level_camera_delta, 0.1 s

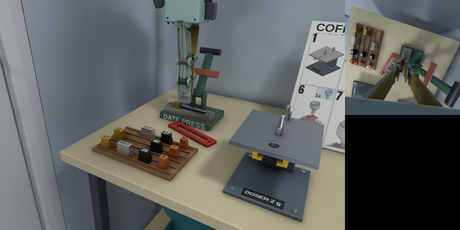R 41 225 662, 0 100 -1, 36 1 93, 11. Camera 324, 1 42 91, 100 -2 0

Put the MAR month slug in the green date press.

R504504505501516499489
